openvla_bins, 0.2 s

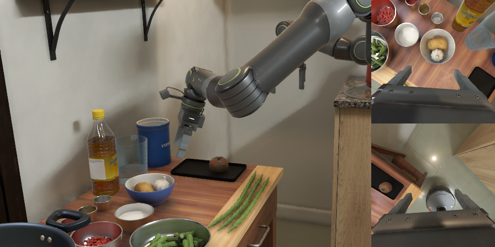R 373 -130 1669, 6 96 26, 94 -14 32, 110. L -19 71 1336, -29 93 22, -9 -26 96, 110. Camera 1351, -5 -96 -26

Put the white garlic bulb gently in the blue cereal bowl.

done
